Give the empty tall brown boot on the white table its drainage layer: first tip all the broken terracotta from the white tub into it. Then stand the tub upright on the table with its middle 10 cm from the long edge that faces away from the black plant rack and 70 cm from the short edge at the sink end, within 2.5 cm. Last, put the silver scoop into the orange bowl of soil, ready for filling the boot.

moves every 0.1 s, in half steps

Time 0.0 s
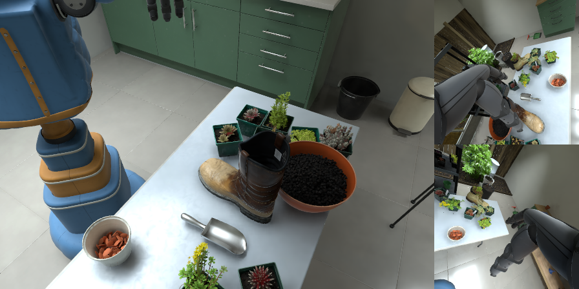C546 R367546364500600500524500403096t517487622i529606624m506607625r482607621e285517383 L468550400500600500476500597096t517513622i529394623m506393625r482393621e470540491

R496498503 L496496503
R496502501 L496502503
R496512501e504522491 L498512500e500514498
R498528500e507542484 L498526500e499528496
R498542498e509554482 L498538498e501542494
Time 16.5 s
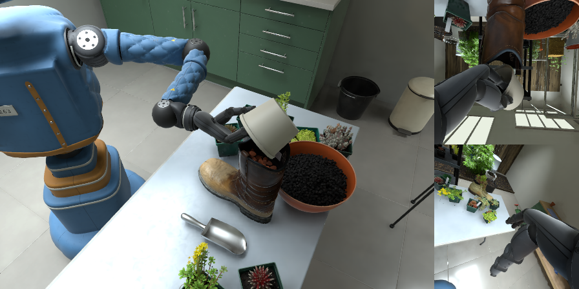C546 R367580364500600500524500403096t517487622i529606623m506607625r482607621e288556371 L519609384586450512456441567000t517462623i524447624m506451623r487449620e480614466

L496462503496500521500
L497454505495502527500
L497456507494504532500
L496456509492506534500
L494458511492506534500
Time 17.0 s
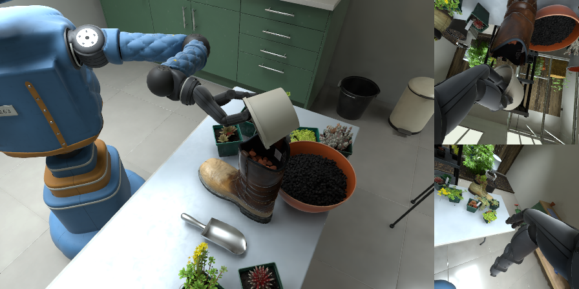C546 R367580364500600500524500403096t517487622i529606623m506607625r482607621e288556371 L519599385597477511476435572000t517462623i524447624m506451623r487449620e480610467

L492462514492508534500
L492466514492510534500
L491468516494512534500
L489472516494512536500
L486476515494512536500
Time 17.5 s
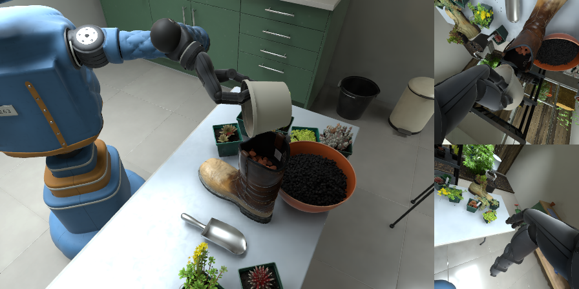C546 R367580364500600500524500403096t517487622i529606623m506607625r482607621e288556371 L517593388599511501506436577000t517462623i524447624m506451623r487449620e480606469

L484478515496512533500
L481484516496512533500e502490500
L478488514496510535500e502490498
L476492515498510535500
L474498513498512535500
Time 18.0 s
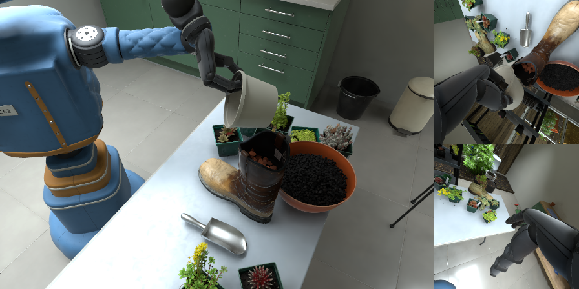C546 R367580364500600500524500403096t517487622i529606624m506607625r482607621e288556371 L511592391590542490534445576000t517462623i524447624m506451623r487449620e480603469

L472504511498512535500
L470508512498512535500
L466512512500512535500
L465518510500510535500
L463526509500510535500
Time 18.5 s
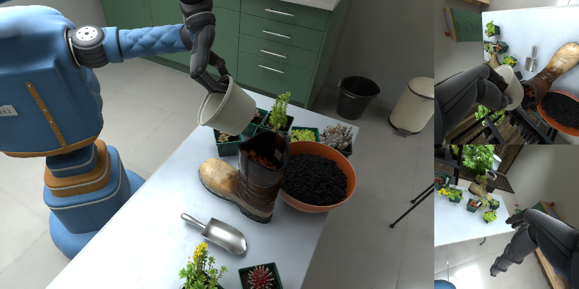C546 R367580364500600500524500403096t517487622i529606623m506607625r482607621e288556371 L502597393570569481558461571000t517462623i524447624m506451623r487449620e480603472

L461532509503512536500
L459538508503512536500
L458544506502510534500
L458550504504510534500
L456556504505512536500
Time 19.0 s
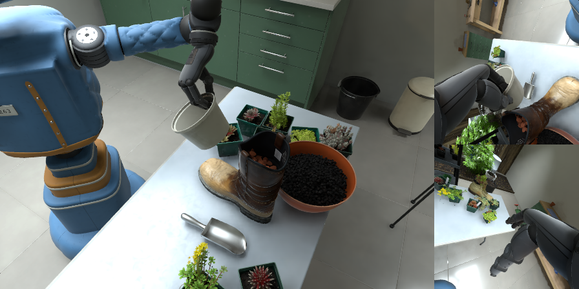C546 R367580364500600500524500403096t517487622i529606623m506607625r482607621e288556371 L490611394541588478575481563000t517462623i524447624m506451623r487449620e479601480

L456564502505512536500
L458568502505512536500
L457574500506512535500
L459578499506510535500
L459584497506510535500
